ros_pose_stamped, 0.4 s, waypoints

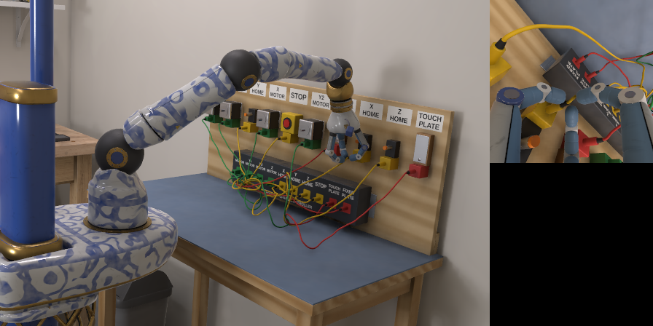R 677 -176 217, 25 -4 -97, -35 93 -13, 17, tips 0 -17 132, 14 8 132, -15 9 133. Base. Camera -682 -1236 582, 66 72 -23, 74 -66 7
pose: {position: {x: 0.6771, y: -0.1764, z: 0.2172}, orientation: {x: -0.182, y: 0.975, z: -0.042, w: 0.122}}
gripper: {position: 0.0173}
thumb: {thumb_x: 0.0000, thumb_y: -0.0169, thumb_z: 0.1322}
index: {index_x: 0.0140, index_y: 0.0079, index_z: 0.1322}
middle: {middle_x: -0.0146, middle_y: 0.0086, middle_z: 0.1328}
base: {forward: 0.0000, left: 0.0000, turn_left: 0.000}

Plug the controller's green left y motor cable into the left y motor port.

gripper: {position: 0.0000}
thumb: {thumb_x: 0.0000, thumb_y: -0.0090, thumb_z: 0.1328}
index: {index_x: 0.0074, index_y: 0.0039, index_z: 0.1328}
middle: {middle_x: -0.0067, middle_y: 0.0041, middle_z: 0.1328}
